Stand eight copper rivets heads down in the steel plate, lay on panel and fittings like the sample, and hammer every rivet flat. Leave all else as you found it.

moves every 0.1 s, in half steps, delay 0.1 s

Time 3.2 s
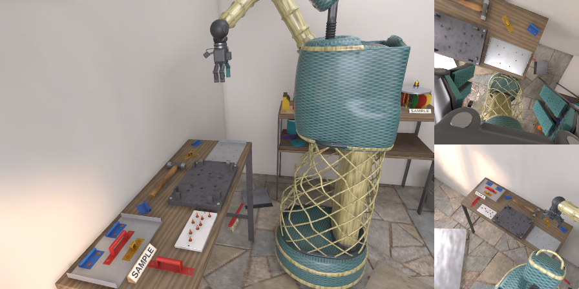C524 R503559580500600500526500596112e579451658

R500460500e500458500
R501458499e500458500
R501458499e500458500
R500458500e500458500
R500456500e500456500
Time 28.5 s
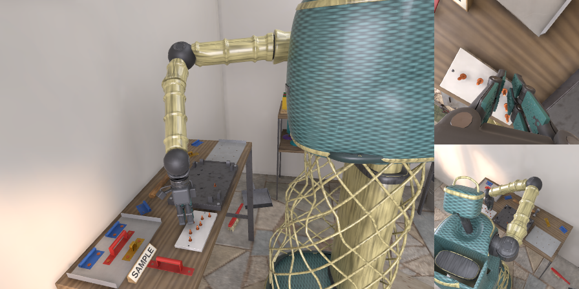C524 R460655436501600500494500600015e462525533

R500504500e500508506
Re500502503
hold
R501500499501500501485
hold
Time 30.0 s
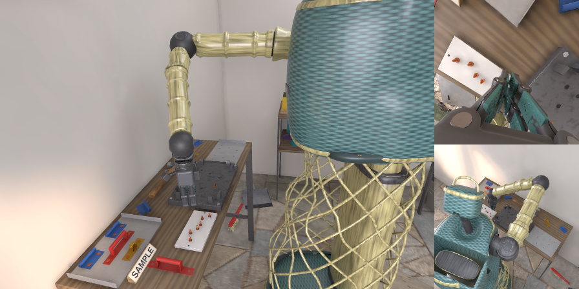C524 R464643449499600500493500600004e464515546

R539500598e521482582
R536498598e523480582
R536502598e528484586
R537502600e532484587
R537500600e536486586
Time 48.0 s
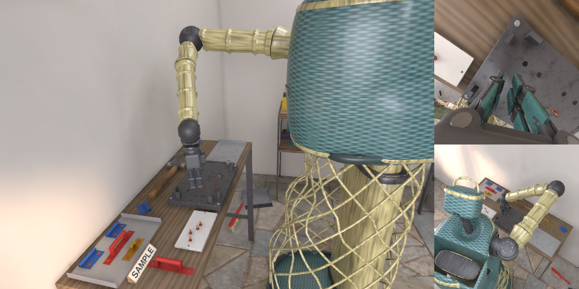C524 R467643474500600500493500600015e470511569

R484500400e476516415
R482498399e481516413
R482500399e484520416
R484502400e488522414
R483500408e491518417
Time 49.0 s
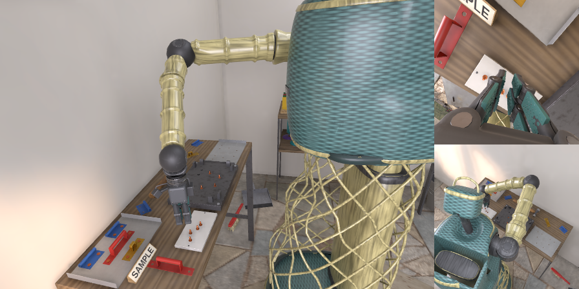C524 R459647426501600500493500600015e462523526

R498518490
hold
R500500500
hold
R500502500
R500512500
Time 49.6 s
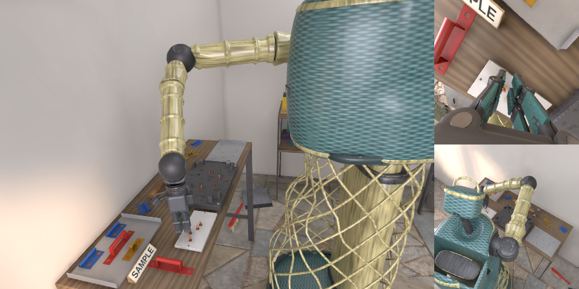C524 R459651423500600500493500600015e462526523

R501522501
R501524501
R500518500e500518500
R500510500
hold
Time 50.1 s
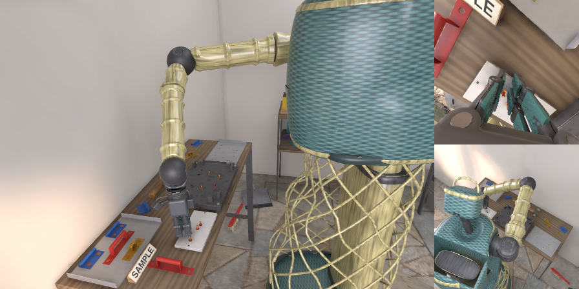C524 R459656423500600500493500600015e462530522

hold
hold
R500500500500500500485
R500500500
hold
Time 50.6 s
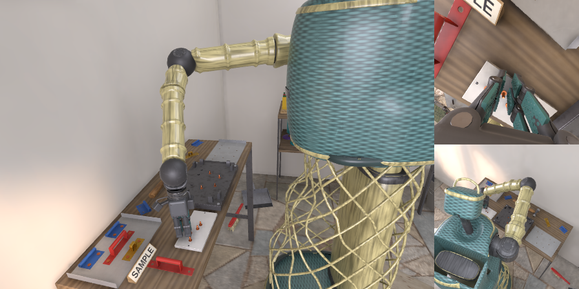C524 R459656423500600500493500600009e462530522

hold
R501494501
R500472506
R500448516500498500500
R501438544e500452554
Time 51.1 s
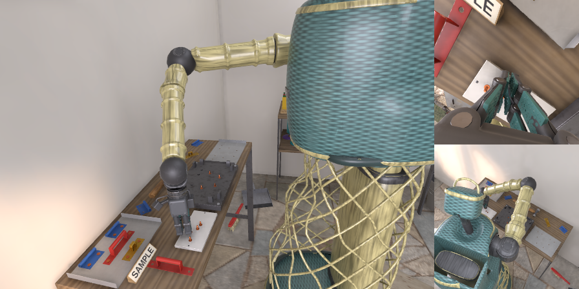C524 R459654424500600500493500600004e462528523

R505444573501496499500e503454575
R506464596501494499500e507460592
R505484606500494500500e511468593
R505498609500496500500e514476595
R505500609501496499500e517482592
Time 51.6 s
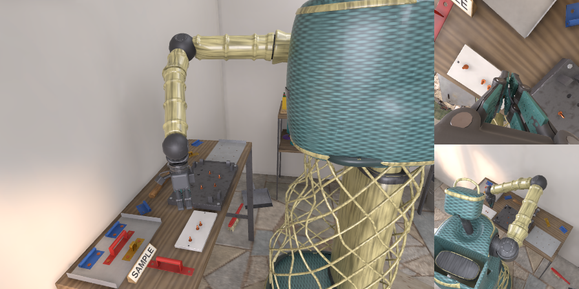C524 R460642444500600499489501599004e463516543

R505500612501494499500e521484591
R505500612501494499500e526484595
R505500612501494499500e531484597
R505500609501494499500e534484591
R505500609501494499500e538484590
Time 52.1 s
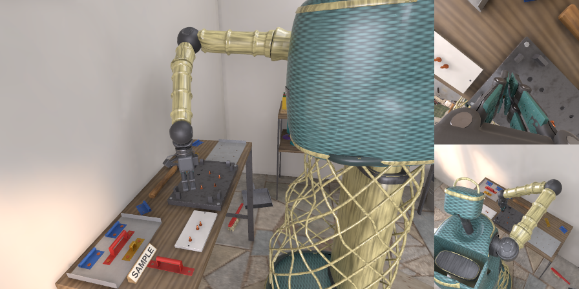C524 R461642473500600500485501599004e470512569

R504498607500494500500e542482588
R508502611e546486586
R507500610501496501500e551486588
R505500603503494500500e550486582
R504502595501494499500e550492573
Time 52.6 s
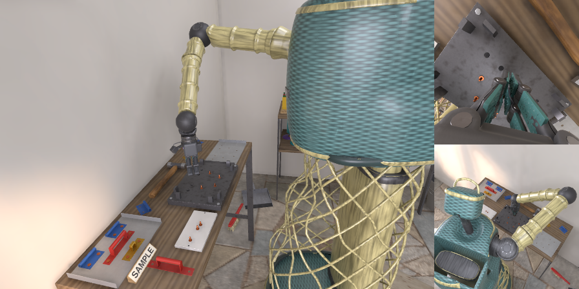C524 R462642503500600499480501598004e482508594

R504510581e542496558
R503518566501498499500e533506545
R501526547503498500500e517512526
R502528528501498501500
R502518513
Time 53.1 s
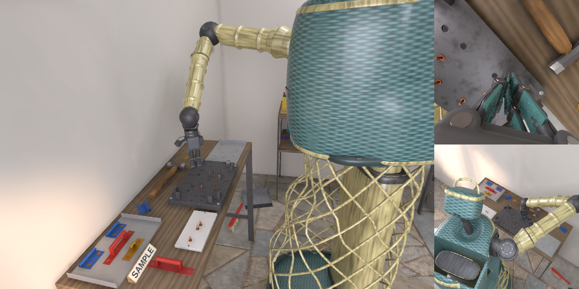C524 R463646524501600500476500597004e492508608

hold
R500500500
hold
hold
R500508500
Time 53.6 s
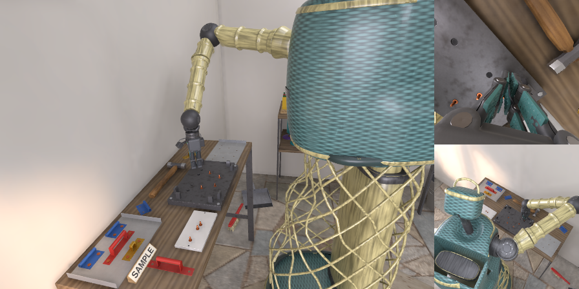C524 R463648525500600500476500597004e492509609

R500516500
R500518500
R500514500
R501512499
R501510499
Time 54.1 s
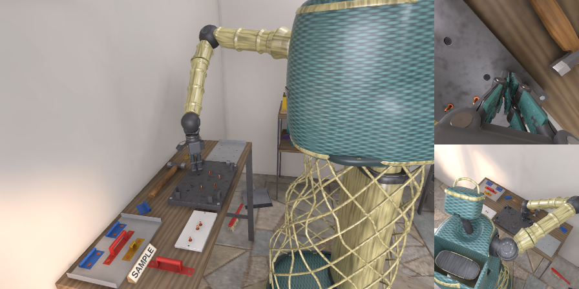C524 R463652526500600500476500597004e491511608

hold
hold
hold
R499500499500500500510
R499500499500500500509
hold
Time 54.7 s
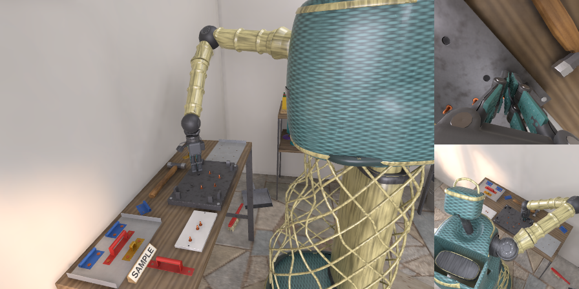C524 R463653526500600500476500597007e491512607

R501502499
R501496499
R501476493
R499454480
R500452449e486476477
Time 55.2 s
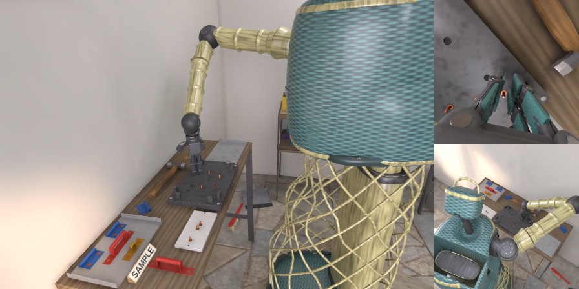C524 R463651525500600500476500597015e491511607

R502464419500502500500e467490452
R502482401e452500431
R501494394501502499500e445506420
R502498392500504500500e446512413
R502500395e452512415
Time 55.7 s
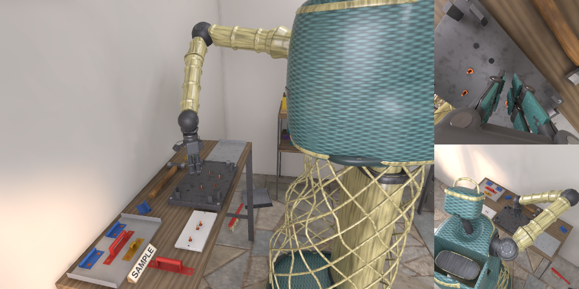C524 R463643504500600500477500597015e482508593

R502500395e456516413
R502500395500502500500e461518420
R503500394500504500500e464518414
R501498394e468514416
R501500394497502500500e472516414
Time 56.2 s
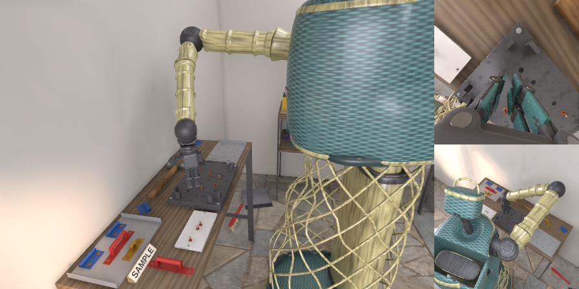C524 R464643476500600501480499598015e470512570

R502500395499504499500e475516411
R501500394e479518409
R502500395499502501500e483518408
R502502401499502501500e486520416
R502504411e490520427
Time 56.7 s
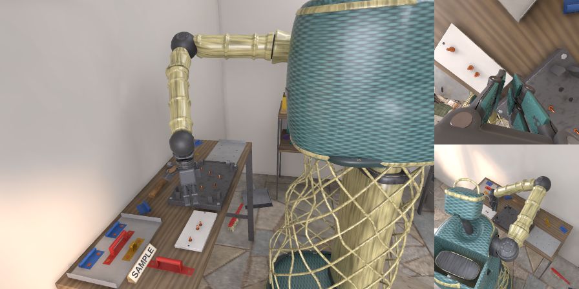C524 R464644447501600500483500598015e464517545

R502516425499502501500e493528432
R501528442e497528444
R500532460e498528463
R501530477
R501518490
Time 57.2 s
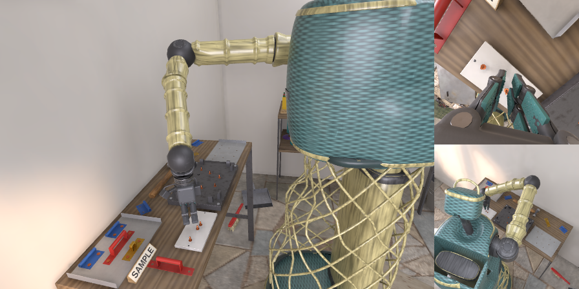C524 R465649429500600500484500599015e462524528

hold
hold
hold
R500510500
R499522499
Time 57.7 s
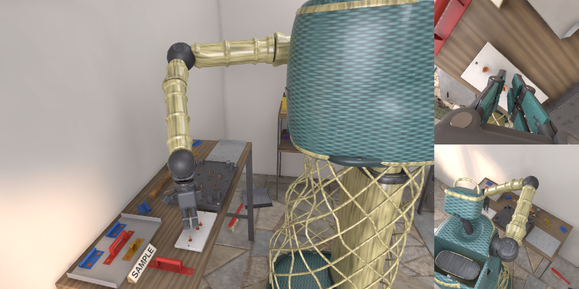C524 R465651428500600500484500599015e462525527

R499524499
R500518500
R501510501
hold
hold
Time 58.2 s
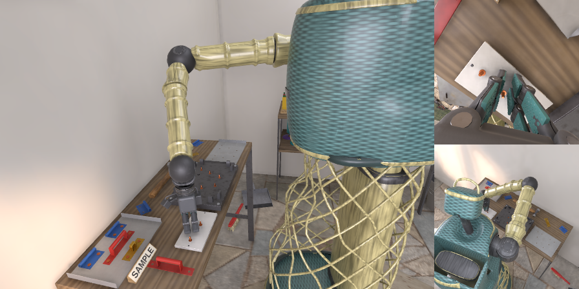C524 R465656428500600500484500599015e462528525

R501500499500502500485
hold
R500500500
hold
R500496500
R500472506
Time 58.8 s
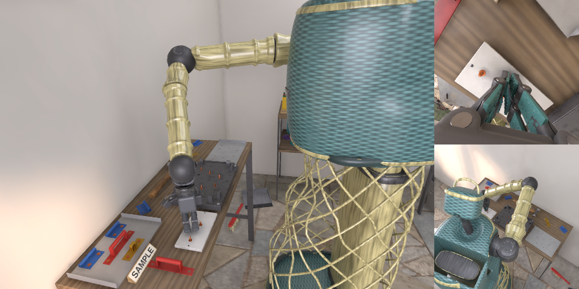C524 R465656428500600500485500599005e462528525

R500448516e497462524
R498438541e503452548
R496444571501502499500e506448572
R494464594e510460589
R492480605500504500500e513468597
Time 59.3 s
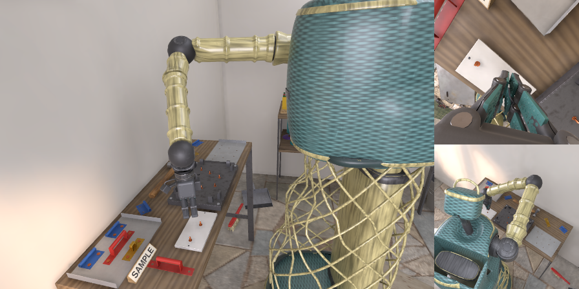C524 R465645436500600500485500599004e463518535

R497498609e516484597
R495498608501504499500e520482595
R494500609e524484593
R494500609501502499500e528484595
R495500608500504500500e531484589
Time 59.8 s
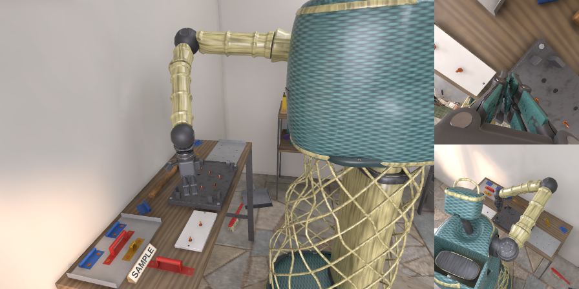C524 R463642465500600500488500599004e467512561

R495500608e535484587
R495500605503504500500e538486587
R497500606e542490588
R493500601500502500500e543490578
R494504594500502500500e543490572
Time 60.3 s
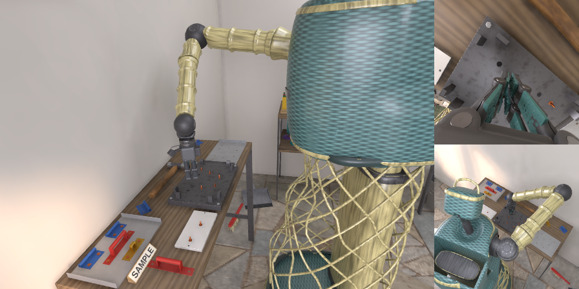C524 R461642494500600500491500600004e477509586

R498510578e536502559
R500518564503502500500
R497526546
R499528528500502500500
R499518513
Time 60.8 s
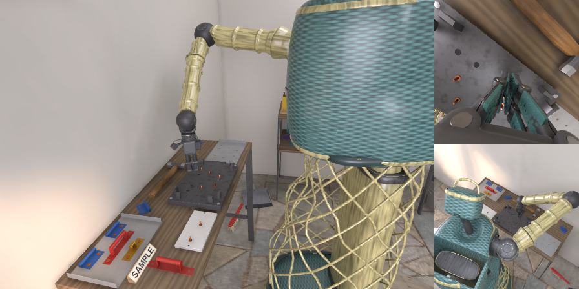C524 R460646514500600500493500600004e486509600

hold
hold
hold
hold
R500508500
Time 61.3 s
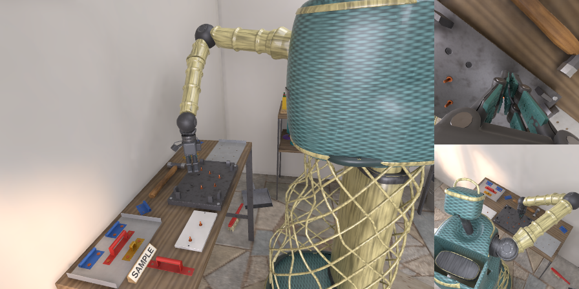C524 R460648516500600500493500600004e486510601

R500516500
R501520499
R501516499
R500512500
R500508500
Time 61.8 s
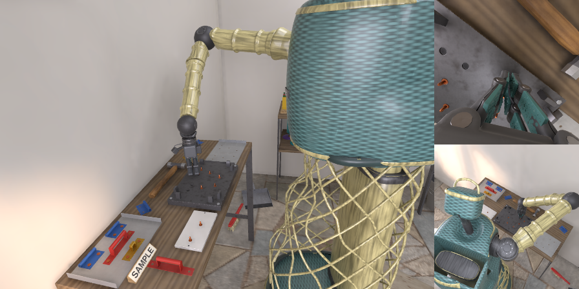C524 R460652516500600500493500600004e485512600

R501506499
R501502499
hold
hold
R500500500500500500510
R500500500500500500509
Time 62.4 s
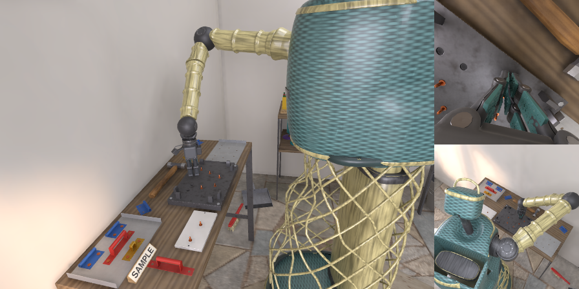C524 R460653516500600500493500600004e485513599

hold
R501500499
R501488496
R501464490
R502452467
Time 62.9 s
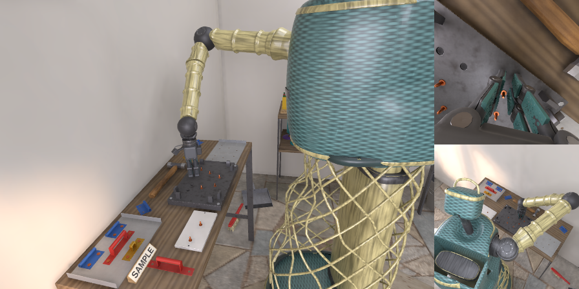C524 R460652516500600500493500600015e485512599

R505456437e479480460
R507474413e465496443
R507488399e457504428
R508496398e455510418
R508498398e458514418
